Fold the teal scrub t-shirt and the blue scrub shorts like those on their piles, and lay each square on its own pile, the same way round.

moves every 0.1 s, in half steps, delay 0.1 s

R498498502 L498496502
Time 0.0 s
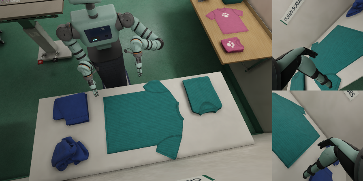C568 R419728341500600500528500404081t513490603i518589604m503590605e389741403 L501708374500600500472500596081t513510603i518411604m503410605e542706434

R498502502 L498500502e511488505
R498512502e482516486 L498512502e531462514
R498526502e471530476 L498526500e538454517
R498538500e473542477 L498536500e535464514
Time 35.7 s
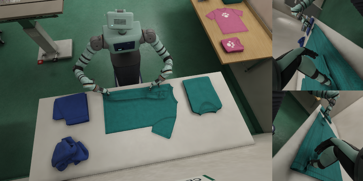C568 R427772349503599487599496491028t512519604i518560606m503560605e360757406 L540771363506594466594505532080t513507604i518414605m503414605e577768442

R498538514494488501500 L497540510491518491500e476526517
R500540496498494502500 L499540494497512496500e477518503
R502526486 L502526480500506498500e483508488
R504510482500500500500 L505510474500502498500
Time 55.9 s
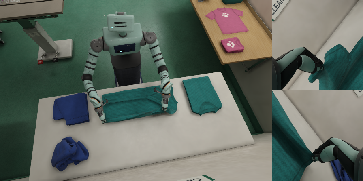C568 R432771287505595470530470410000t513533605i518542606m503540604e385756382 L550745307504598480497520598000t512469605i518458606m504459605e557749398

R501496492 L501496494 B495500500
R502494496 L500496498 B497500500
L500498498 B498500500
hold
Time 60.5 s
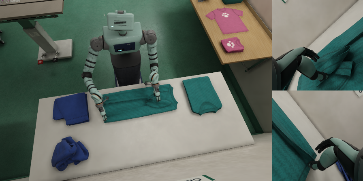C568 R430778297505596472530472409041t513513604i517566605m503566605e381763391 L543775340504597475465525590051t513493605i518429605m503430605e544783431

R504490498522502503500 L501492492522506503500e505476460
R504490498524504505500 L499492492520506502500e493478461
R504492498524504505500 L497490494520506502500e499476462
R504492498522504505500 L499492492520506502500e509472463
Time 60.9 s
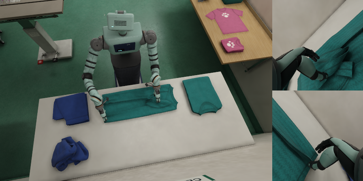C568 R431777297501600492529492405040t513513604i517566605m503566605e386756383 L542774338501600493470507595050t513492605i518429605m504429605e545777421

R504492498520504504500 L499492492518506504500e504472466
R506494501518502502500 L499494494516504504500
R504494500516502502500 L498494496514504502500
R502496500512502501500 L498494498510504501500
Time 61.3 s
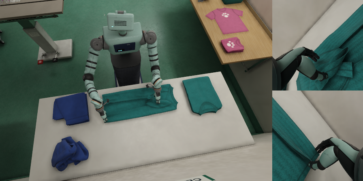C568 R432777297499600505527505404040t513513604i517566605m503566605e390752379 L542774336499600505473495596050t513492605i518429605m504429605e545773416

hold
hold
L502496502
hold
hold
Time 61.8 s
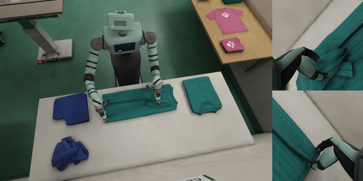C568 R432776297499600508526508404040t513513604i517566605m503566605e392750378 L542773336499600508474492596050t513492605i518429605m504429605e544771414

hold
R499500506506500503500 L500504502506502501500
R499504508512500503500 L498510502512504503500
R501508510516500502500 L498514504516508504500e509488489
R501512512518500502500 L497516508518510504500e519484490
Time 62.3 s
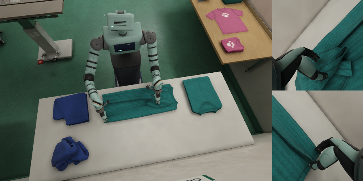C568 R432777297497599513526513404040t513513604i517566605m503566605e393749377 L542775336498599513476487596050t513492605i518429605m504429605e543771413

R498508516516500504500 L499510512516508504500e511490493
R498502520512500503500 L496504518512506503500
R497500524 L493500525
R495500526502500500500 L492498531e502512514
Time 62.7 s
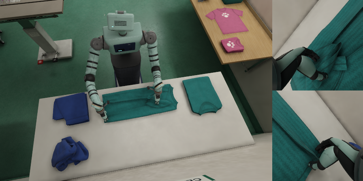C568 R432780301495597525526525407040t513513604i517566605m503566605e394749377 L541778339496597525482475595050t513492605i518429605m504429605e544770412

R495498526 L491498537e514512520
R497498526 L491498539e508514519
R497498524 L491498539502500502500e508514519
R495498524 L493498537e518510518
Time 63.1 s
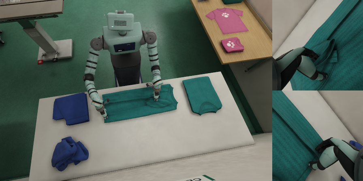C568 R431780306495597525526525407040t513513604i517566605m503566605e391751379 L539778346496597524482475595050t513492605i518429605m504429605e545773416

R495496524 L493498539e526508521
R497498526 L491498543e529506524
R497496528 L491498541e536502522
R495496528 L493498541e542498521
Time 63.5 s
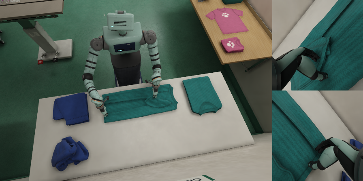C568 R430781311495597525526525407040t513513604i517566605m503566605e387754381 L537778355495597525483475595050t513492605i518429605m504429605e550775422

R495498524 L493498537e544494519
R497498524 L496498532e544490515
R497496524 L499498524500502500500e535490512
R497496522500496500500 L502496518498504500500e523492511
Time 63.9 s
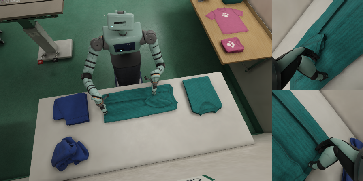C568 R429781317495597525526525407040t513513604i517566605m503566605e383756385 L536779363496597525483475595050t513492605i518429605m504429605e562774427

R500490520496490498500 L503490512496510502500e521494511
R503484523493484495500 L505484509494516503500e525492511
R505476523493480493500 L507476509492520503500e527488511
R506468521493480493500 L509470509490520503500e521490509
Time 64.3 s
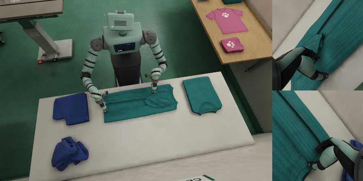C568 R429779321495598522533522408040t513513604i517566605m503566605e380757387 L536778365497597522490478597050t513492605i518429605m504429605e566773429

R508466519493482495500 L511470507492518503500e511496505
R508468515492484497500 L509470507492516503500
R507472513494488497500 L507472505494512501500
R505478511497492496500 L505480505496508500500
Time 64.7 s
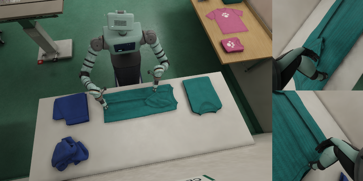C568 R430773324497599515546515413040t513513604i517566605m503566605e377757389 L538772366497599515504485599050t513492605i518429605m504429605e570771431

R503486506 L504488502498504500500
R500494502500498500500 L500494502
hold
hold
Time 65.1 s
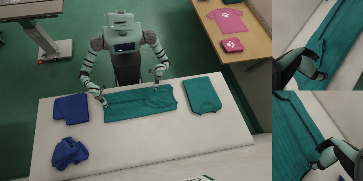C568 R431770325497599513550513415040t513513604i517566605m503566605e376756389 L539769366498599514508486599050t513492605i518429605m504429605e571770431

R512494514500496500500t500503500i500498500m500498500 L500496496498506502500t500498500i500503500m500503500
R527492527498488498500t500505500i500497500m500499500 L499496490498512502500t500496500i500505500m500505500
R540490539498482498500t501517497i500489499m500495499 L496498485498516502500t500496500i500505500m500505500
R549488548498480498500t500502500i500499500m500499500 L494498481496520502500t500496500i500505500m500505500
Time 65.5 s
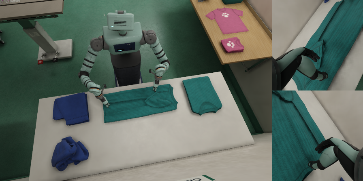C568 R435769329497599512556512418035t513516604i517564605m503565605e377757389 L539769365498599513515487598045t513490605i518433605m504433605e569771430

R558488555497476496500t501513497i500491498m500494499 L493498477496524502500t500496500i500504500m500504500e468510482
R564488558497472496500t499493502i500504501m500500501 L491498475496528502500t500496500
R565490560498472496500t499493501i500503501e527512493 L489498474494528501500t500496500i500503500
R565492560498472496500e531514494 L489498476494528501500t501487498i500509499m500505499
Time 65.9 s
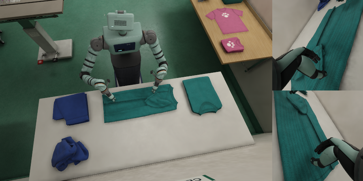C568 R446768339497600510569509428021t514525603i517557604m503561604e379758388 L537769360499599511531490594037t513486605i517437605m504437605e565772427

R565492560497472496500e533512492 L487498476496528502500t500499500i501500500m499500500
R565492560496472498500e535512492 L485498476496528502500i500498500m500499500
R565494560498470498500e539512491 L484498480494528501500
R565496560498470496500e541512493 L484496480494528503500i500498500
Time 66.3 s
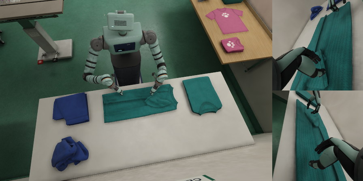C568 R461767352498600506583506444033t512516604i518562606m503562605e386761387 L534770353499600508551494586030t513481604i518440605m503438605e560772422

R565496560498470496500e545514493 L482498482496528502500
R565498560498470496500 L480498481496530500500
R565500560498470498500 L480500481496530500500
R565500560498470498500 L478498481498530502500
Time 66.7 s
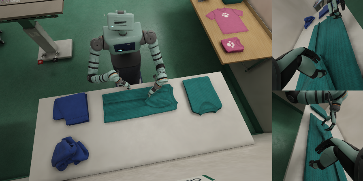C568 R476767366499600504594503465034t512516604i518562606m503562605e396763385 L531770349500600505569497572034t513484605i518438605m504437605e557770418

R565502560498468498500e560514501 L476498483498532502500e475486473
R565506558498468498500e564516506 L474500483496532500500
R564508558498468498500e562512507 L472500483496530500500
R564508558498470498500e561510509 L470498484496530500500
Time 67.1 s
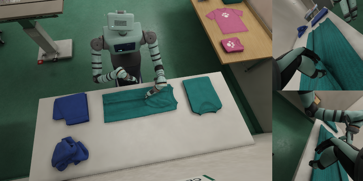C568 R491768379499600502599502488034t512516604i518562606m503562605e408765385 L525771344500600503585499553034t513484605i518438605m504437605e552767412

R560508554498472498500e557508511 L471498486496528502500
R553506549498474498500e544498503 L475500489498526500500
R542504539498480498500e527486491 L479500491498520500500
R529504528498486498500e516482488 L483498494498514500500
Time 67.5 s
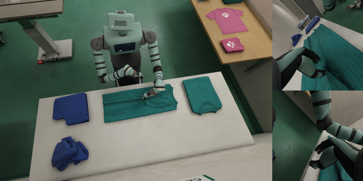C568 R504770390499600501599501511034t512516604i518562606m503562605e421766386 L520771340500600501594500533034t513484605i518438605m504437605e548763407

R514502516500492498500e505490493 L490496497498508500500
hold
hold
hold
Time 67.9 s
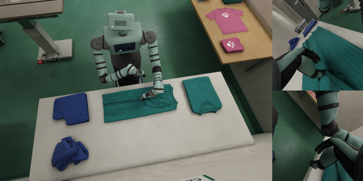C568 R508772394500600500598500518034t512516604i518562606m503562605e423763384 L517772339500600500597500526034t513484605i518438605m504437605e546762405

hold
hold
R498496502
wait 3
B501503500
B505510500
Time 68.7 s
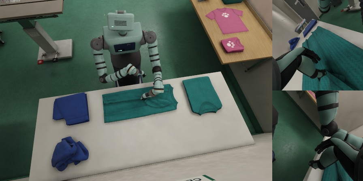C568 R508771394500600500598500518034t512516604i518562606m503562605e423763384 L517772339500600500596500526034t513484605i518438605m504437605e546762405

B511521500
B516532500
B520542500
B524548500
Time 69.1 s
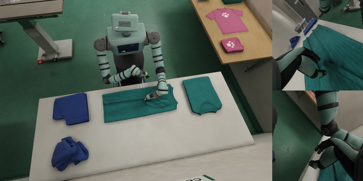C568 R522771389500600500598500517034t512516604i518562606m503562605e438763380 L532772334500600500596500526034t513484605i518438605m504437605e561762401

L502496504 B526553499
B527556499
B527556500
B526553500
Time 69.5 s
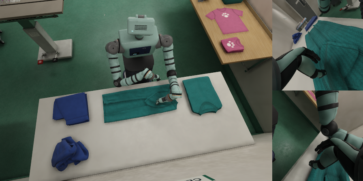C568 R545771383500600500598500517034t512516604i518562606m503562605e457763374 L554772328500600500597500526034t513484605i518438605m504437605e580762395

B524548500
B521541500
B516532500
B511522500
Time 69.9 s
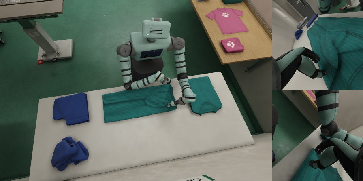C568 R568772376500600500598500517034t512516604i518562606m503562605e480763367 L577772321500600500597500526034t513484605i518438605m504437605e604762389

B506511500
hold
hold
hold
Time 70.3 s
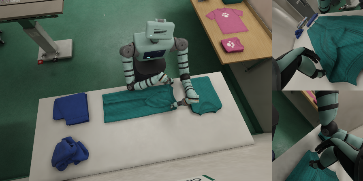C568 R571771375500600500598500517034t512516604i518562606m503562605e486763365 L580771320500600499597500526034t513484605i518438605m504437605e610762386

hold
hold
L500496502e516492498
Le546480502
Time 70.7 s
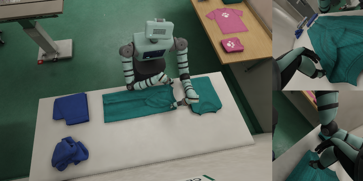C568 R572771375500600500598500517034t512516604i518562606m503562605e486763365 L581772320500600500597500526034t513484605i518438605m504437605e612762387

Le560470501
Le562462501
Le561456499
Le553452498
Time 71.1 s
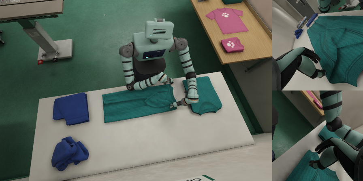C568 R572771375500600500598500517034t512516604i518562606m503562605e486763365 L581771320501600500597499526034t513484605i518438605m504437605e626754387

Le532468498
hold
hold
hold
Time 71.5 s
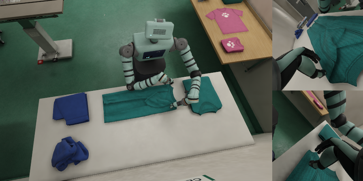C568 R572771375500600500598500517034t512516604i518562606m503562605e486763365 L581772320500600500597500526034t513484605i518438605m504437605e630750387

hold
R498502502 L500502502
R500506502 L500506502
R502510500 L500510500500502500500
R502514500 L500514500
